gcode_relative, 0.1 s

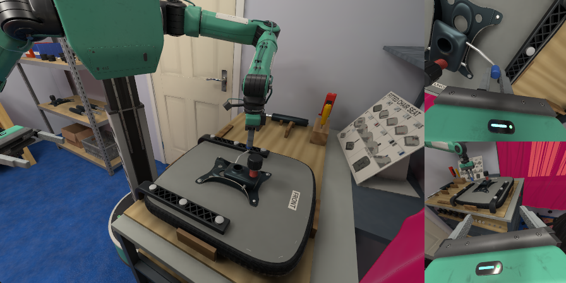R 292 -317 229, 63 73 -26, 76 -65 -1, 110. L 533 282 158, 0 0 -100, -69 73 0, 20. Base. Camera 947 -195 523, -70 51 -51, 59 80 -1

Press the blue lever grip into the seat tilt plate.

T1 G91 G1 X-0.4 Y0.0 Z0.1
T2 G91 G1 X0.0 Y0.0 Z0.0 A0.2 B0.0 C0.0 S60.2
